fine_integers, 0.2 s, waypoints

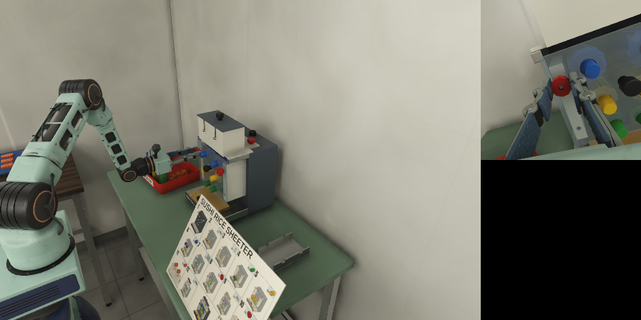R 606 334 242, 100 0 1, 0 -100 -7, 28. Base. Camera 138 -758 841, 47 74 -48, 84 -54 0
60617,33376,24199,-21816,739,-21937,2826,0,0,0

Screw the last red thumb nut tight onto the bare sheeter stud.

60597,33464,23796,-18878,5620,-18943,0,0,5,1
